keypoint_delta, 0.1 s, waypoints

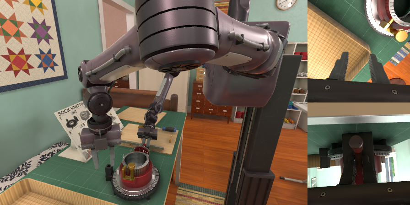R -47 500 711, -15 49 -86, 99 1 -16, 12. L -157 343 415, 0 100 0, 97 0 26, 36. Base. Camera 560, 0 32 95, 100 0 0

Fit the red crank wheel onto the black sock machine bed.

R500505501511499497488499501 L500500500 B500501500
